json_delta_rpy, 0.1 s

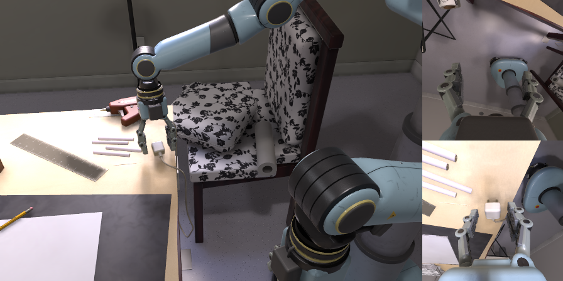R 531 -340 795, 2 20 -98, -100 6 0, 57. L 501 241 974, 0 0 -100, 0 -100 0, 104. Camera 715 440 1495, -30 -70 -65, -92 39 1

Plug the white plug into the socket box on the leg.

{"right": {"position": {"x": 0.0, "y": -0.3, "z": -0.6}}}
